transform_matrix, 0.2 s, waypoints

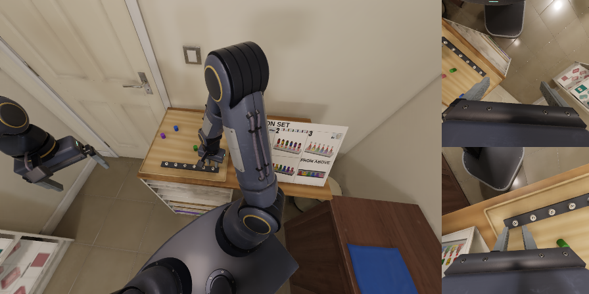R 355 -223 68, 0 0 -100, 82 57 0, 28. L 414 167 324, 0 0 -100, 0 100 0, 110. Base. Head -35 55. Camera 31 -41 739, 47 -33 -82, -58 -82 0
right matrix: -0.571 0.821 0.003 0.355 0.821 0.571 -0.005 -0.223 -0.006 0.000 -1.000 0.068; gripper: 0.028
left matrix: -1.000 0.000 -0.002 0.414 0.000 1.000 0.000 0.167 0.002 0.000 -1.000 0.324; gripper: 0.110
base: 0.000 0.000 0.000
head: -0.615 0.961

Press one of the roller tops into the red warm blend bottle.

right matrix: -0.572 0.821 0.002 0.354 0.821 0.572 -0.001 -0.222 -0.002 0.001 -1.000 0.055
left matrix: -1.000 0.000 -0.001 0.413 0.000 1.000 0.000 0.167 0.001 0.000 -1.000 0.324
base: 0.000 0.000 0.001
head: -0.609 0.960
